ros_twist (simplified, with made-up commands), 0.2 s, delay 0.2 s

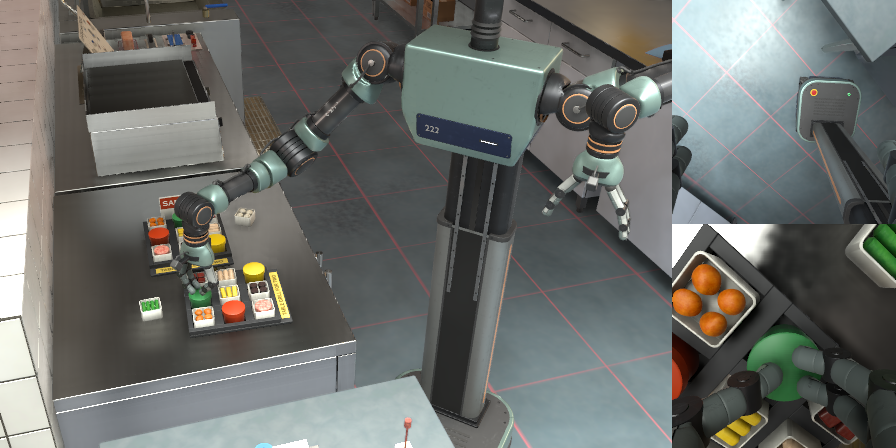R 481 -510 60, 1 -3 -100, -4 -100 3, 7, tips 0 -10 141, 12 14 143, -12 16 143. L 310 330 441, 0 0 -100, 0 -100 0, 126, tips 0 75 145, 12 -74 147, -12 -74 147. Base. Camera 1633 475 1226, -74 -39 -55, -47 88 2

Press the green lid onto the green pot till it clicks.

right_twist: {linear: {x: -0.019, y: 0.021, z: 0.123}, angular: {x: -0.09, y: -0.29, z: -0.25}}
right_gripper: {position: 0.101}
right_thumb: {thumb_x: 0.000, thumb_y: -0.205, thumb_z: 0.009}
right_index: {index_x: 0.000, index_y: 0.212, index_z: -0.003}
right_middle: {middle_x: 0.000, middle_y: 0.190, middle_z: 0.002}
left_twist: {linear: {x: 0.002, y: -0.005, z: 0.001}, angular: {x: 0.00, y: 0.00, z: 0.00}}
left_gripper: {position: 0.126}
left_thumb: {thumb_x: 0.000, thumb_y: 0.000, thumb_z: 0.000}
left_index: {index_x: 0.000, index_y: 0.000, index_z: 0.000}
left_middle: {middle_x: 0.000, middle_y: 0.000, middle_z: 0.000}
cmd_vel: {linear: {x: 0.000, y: 0.000}, angular: {z: 0.00}}
